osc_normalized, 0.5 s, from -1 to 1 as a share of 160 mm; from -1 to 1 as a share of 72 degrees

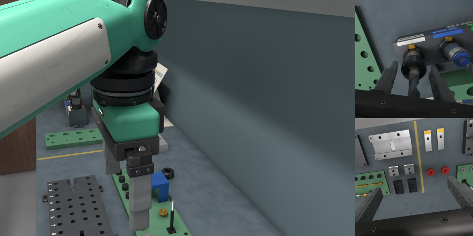R 461 -424 334, 0 0 -100, 0 100 0, 110. L 535 589 151, 0 0 -100, 42 91 0, 53. Base. Camera 371 -747 568, 41 83 -38, 91 -42 6

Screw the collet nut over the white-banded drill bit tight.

[0.000, 0.000, 0.000, 0.000, 0.000, 0.000, -1.00, 0.000, 0.000, 0.000, 0.000, -0.001, 0.003, 0.90, 0.000, 0.000, 0.000]
